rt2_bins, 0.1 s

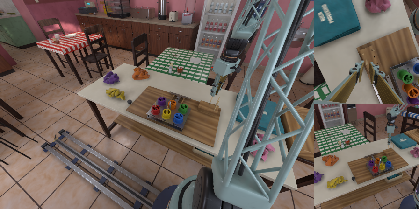R 522 -448 165, 0 0 -100, -18 98 0, 22. Base. Head -22 44. Camera 56 179 700, 66 -27 -70, -38 -93 0

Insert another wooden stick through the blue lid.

0 128 128 120 128 128 128 223 128 128 128 128 128
